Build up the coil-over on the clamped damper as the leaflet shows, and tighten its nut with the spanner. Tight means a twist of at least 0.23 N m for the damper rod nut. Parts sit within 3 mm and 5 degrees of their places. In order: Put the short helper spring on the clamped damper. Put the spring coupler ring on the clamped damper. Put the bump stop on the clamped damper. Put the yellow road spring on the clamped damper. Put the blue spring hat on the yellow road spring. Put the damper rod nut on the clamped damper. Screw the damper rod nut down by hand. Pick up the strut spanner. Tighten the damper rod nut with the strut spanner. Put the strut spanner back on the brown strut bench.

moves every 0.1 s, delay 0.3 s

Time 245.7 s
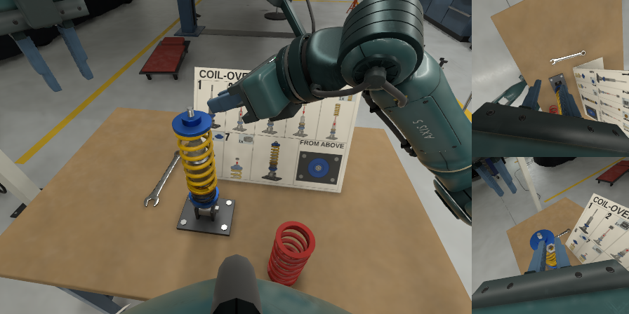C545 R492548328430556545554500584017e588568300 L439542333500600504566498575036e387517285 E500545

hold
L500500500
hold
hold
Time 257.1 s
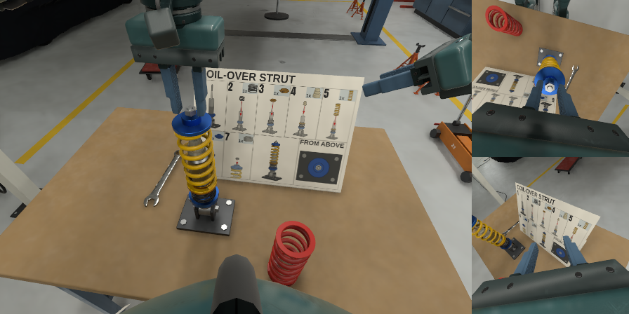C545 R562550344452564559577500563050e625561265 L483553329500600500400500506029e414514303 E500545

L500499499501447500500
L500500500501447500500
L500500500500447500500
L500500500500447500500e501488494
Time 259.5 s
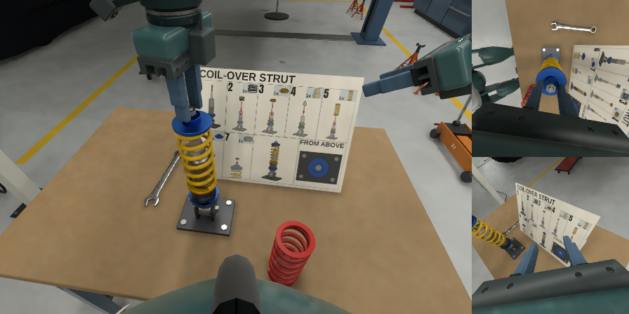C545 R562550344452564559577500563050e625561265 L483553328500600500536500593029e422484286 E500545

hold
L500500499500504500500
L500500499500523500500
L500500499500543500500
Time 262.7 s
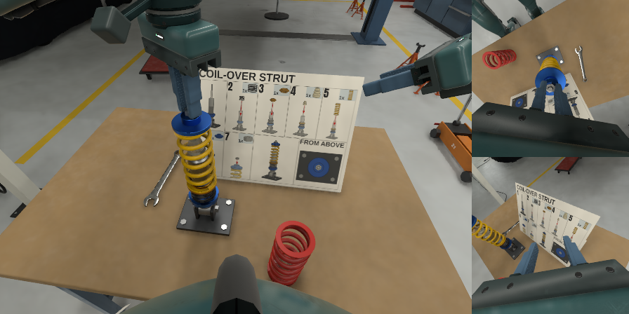C545 R562550344452564559577500563050e625561265 L483553328500600500435500576016e414517304 E500545

L499500500500500501513
hold
hold
hold
L500501500500487500500e499495498
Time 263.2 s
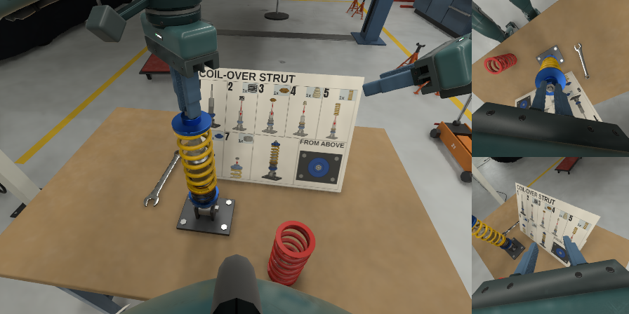C545 R562550344452564559577500563050e625561265 L483553328500600500438500579017e414518304 E500545

L500500500500466500500
L500499499500452500500
L500500500500448500500
L500500500500448500500e499490496
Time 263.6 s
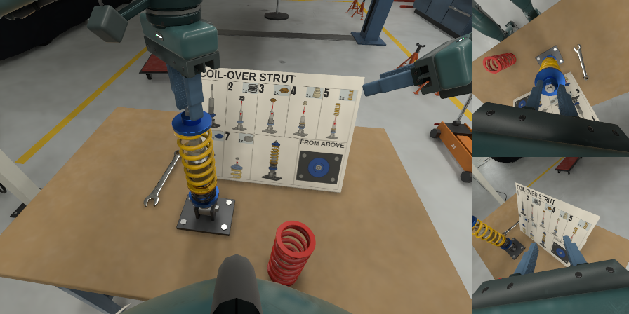C545 R562550344452564559577500563050e625561265 L482553328499600500432499574029e414517304 E500545

L500500500500447500500
L500500500500447500500
L501500500500447500500e499490495
L500500500500447500500
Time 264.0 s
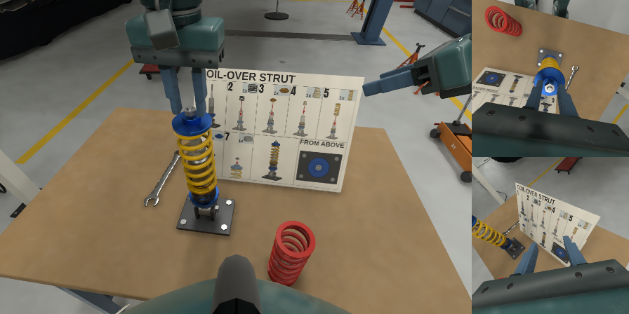C545 R562550344452564559577500563050e625561265 L482553328499600500400499507029e413513303 E500545

L500500500501448500500
L500500500501448500500
L500500500500447500500e501487494
L500500500500447500500
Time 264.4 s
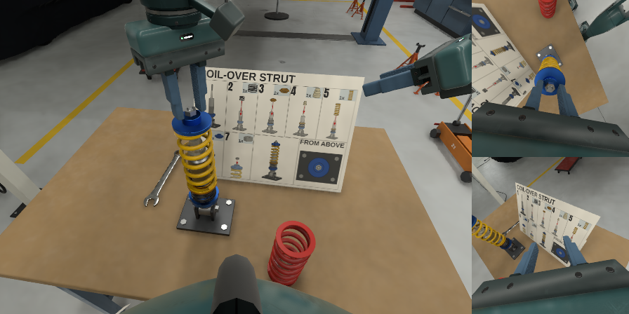C545 R562550344452564559577500563050e625561265 L483553328500600499426499432029e413509301 E500545

L501500500500447500500
L500500499500447500500
L500499500500447500500e502487493
L500500500500448500500
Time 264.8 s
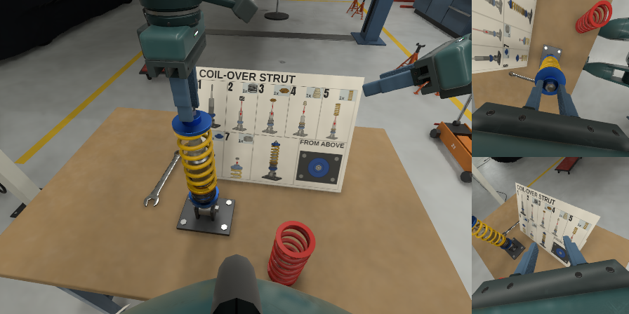C545 R562550344452564559577500563050e625561265 L482553328500600500498500400029e413504298 E500545

L500500500500448501500
L500500500500448500500
L500500500500447500500e505485491
L500500500500447500500
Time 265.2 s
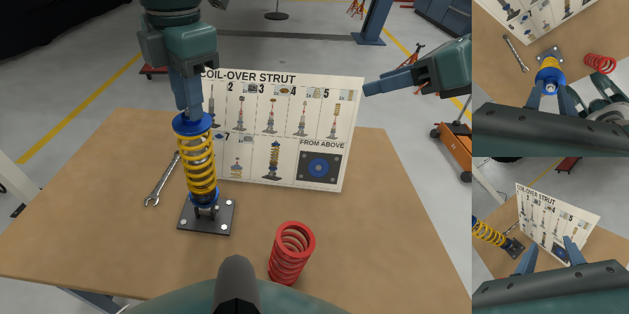C545 R562550344452564559577500563050e625561265 L482553328500600500571500429029e414499296 E500545

L501499500500447501500
L500500500500447501500
L500500500500448500500
L500500499500448500500e508485490
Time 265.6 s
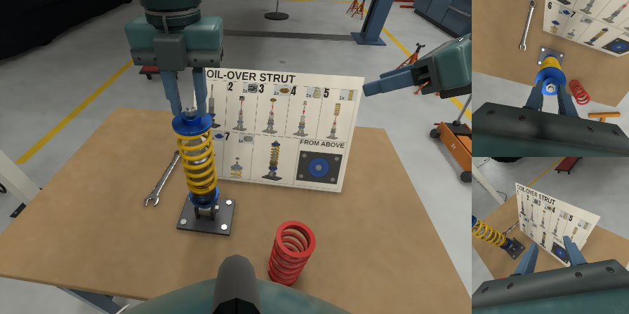C545 R562550344452564559577500563050e625561265 L482553328500600500600500502029e416493292 E500545

L500500499500448501500
L500500500500459501500
L500500501500480500500
hold
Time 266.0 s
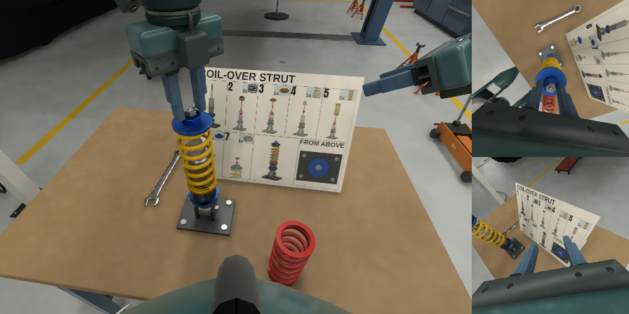C545 R562550344452564559577500563050e625561265 L483553328500600500568500573029e419487289 E500545

hold
L500500499500501500471
hold
L500500500
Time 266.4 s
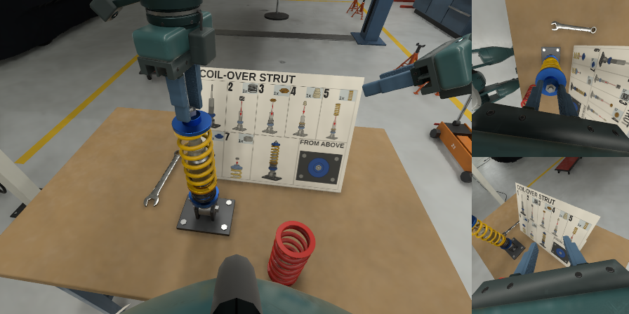C545 R562550344452564559577500563050e625561265 L483553328500600500536500593029e422485287 E500545

hold
L500500499500500500500
hold
L500500499500512500500
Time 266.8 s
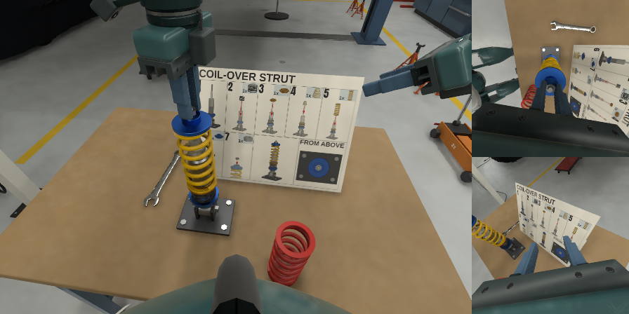C545 R562550344452564559577500563050e625561265 L483553328500600500537500593016e421485286 E500545

L500500499500533500500
L500500499500548500500
L500500499500553500500
L500500499500554500500e493513508
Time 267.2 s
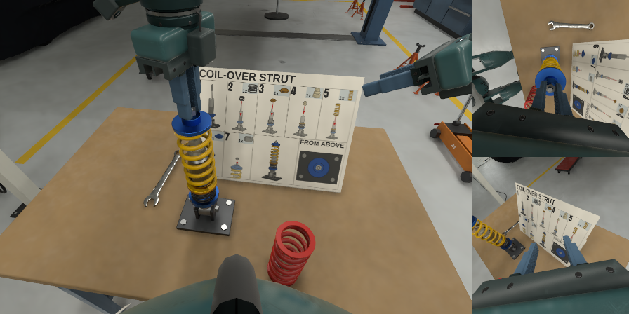C545 R562550344452564559577500563050e625561265 L483553328500600500557500582016e420487288 E500545

L500500499499553499500
L500500499499553500500
L500500499500553500500
L500500499500553499500e495511507
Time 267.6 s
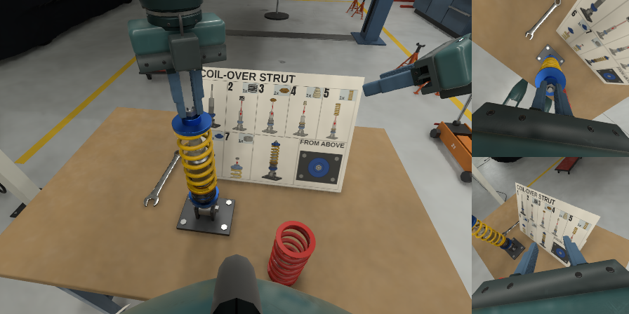C545 R562550344452564559577500563050e625561265 L483553328500600501597500526016e418491291 E500545

L500500499499553500500
L500500500499553500500
L500500500499553499500
L499500500500553499500
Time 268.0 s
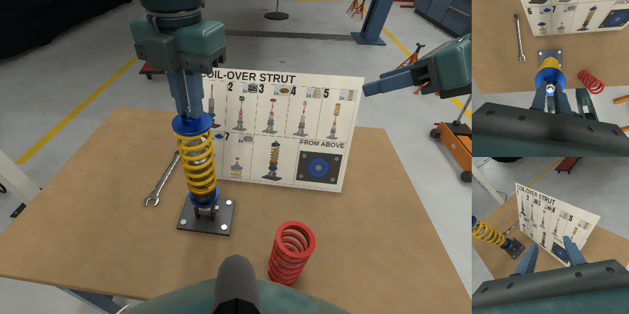C545 R562550344451564559577500563050e625561265 L483553328500600500585500448016e415497295 E500545

L499500499500552499500e498509504
L499500499499552500500
L500500500499553500500
L499500500499553500500
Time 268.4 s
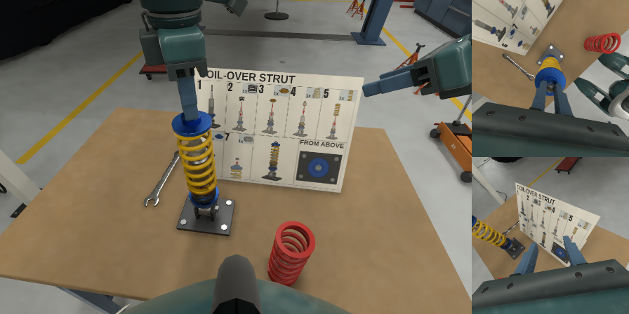C545 R562550344452564559577500563050e625561265 L483553328500600500522500402016e414503298 E500545

L499500500500553500500
L499500499500553500500e500508504
L499500499499552500500
L499500500499553500500
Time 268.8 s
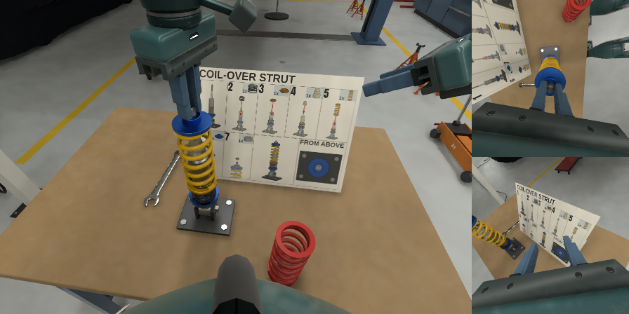C545 R562550344452564559577500563050e625561265 L483553328500600500444500417016e413508300 E500545

L499500500499553500500
L499500500500553500500e501507503
L499500500500553500500
L499500500500552500500
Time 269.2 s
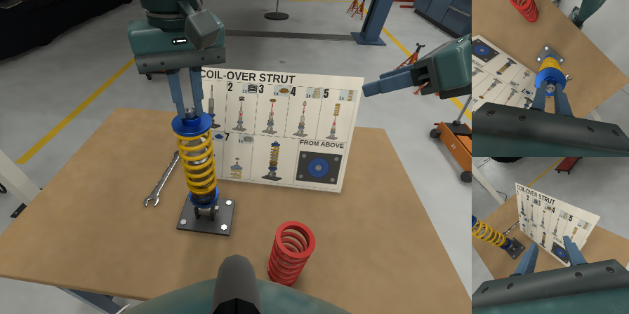C545 R562550344451564559577500563050e625561265 L483553328500600500402500483016e413512302 E500545

L499500500500552500500
L499500500500541500500
L499499500500519500500
hold
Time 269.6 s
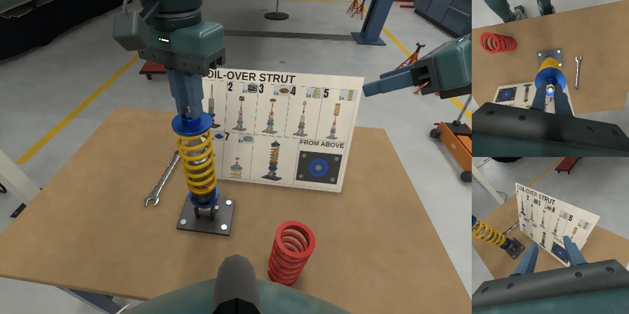C545 R562550344452564559577500563050e625561265 L483553328500600500419500559016e413516304 E500545

hold
L499499500500500500513
hold
hold
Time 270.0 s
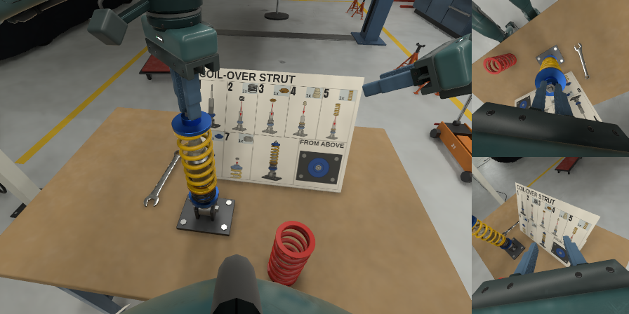C545 R562550344452564559577500563050e625561265 L483553328500600500438500578016e414518305 E500545

hold
L500501500500496500500
L500501500500477500500e499492497
L500500500500458500500
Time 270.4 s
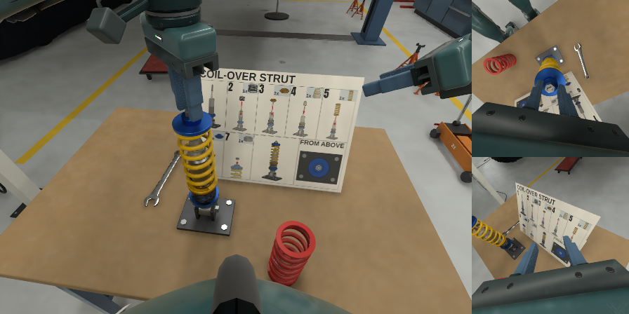C545 R562550344452564559577500563050e625561265 L483553328500600500438500579029e414518304 E500545

L501499500500449500500
L500500500500447500500
L500500500500447500500
L500500499500448500500e499490496
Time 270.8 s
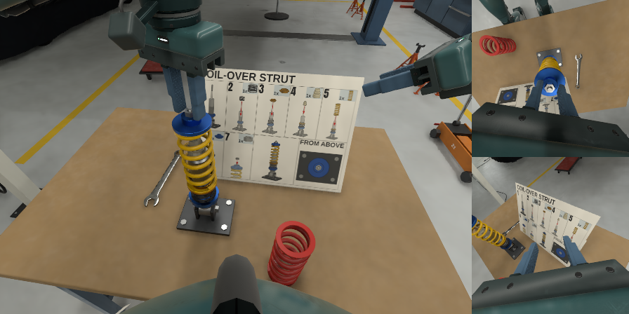C545 R562550344452564559577500563050e625561265 L483553328500600500407500536029e413515303 E500545

Re499503501 L500500500500447500500
L500500500500447500500
L500500500500447500500
L500500500500447500500e500488495
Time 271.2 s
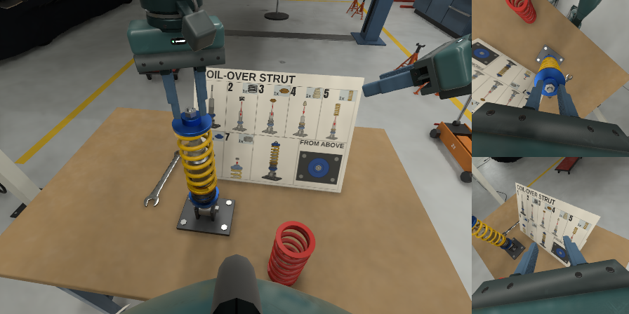C545 R562550344452564559577500563050e625561265 L483553328500600500406500467029e413512302 E500545

L500500500500448500500
L501500500500448500500
L501500500500447500500e501488494
L500500500500447500500
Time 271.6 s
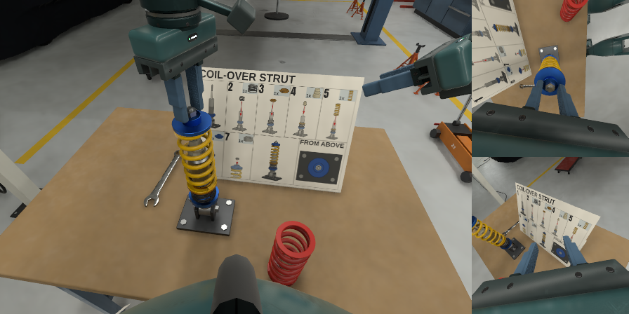C545 R562550344452564559577500563050e625562265 L482553328500600500459500409029e413508300 E500545

L500499499500448500500
L500500500500447501500
L500500500500447501500e504486492
L500500500501448500500
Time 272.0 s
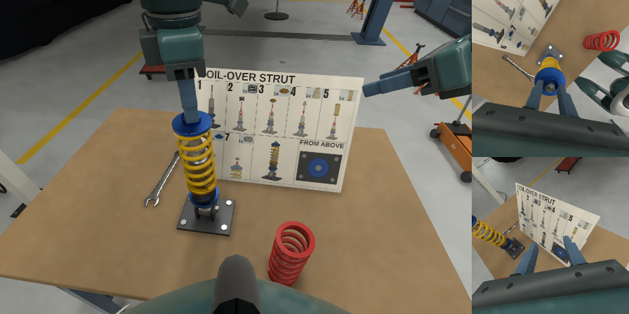C545 R562550344452564559577500563050e625562265 L483553328500600500546499411029e414502297 E500545

L500499500501447500500
L500500500500447500500
L500500500500447500500e506486492
L500500500500448500500
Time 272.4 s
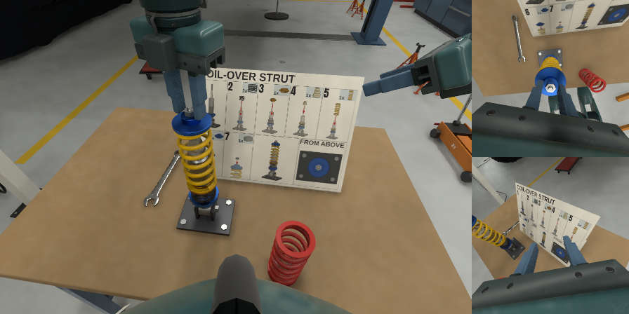C545 R562550344452564559577500563050e625562265 L483553328500600500596500472029e415496294 E500545

L500499500500448500500
L500500500500447500500
L500500500500447501500e510484490
L500500499499451501500
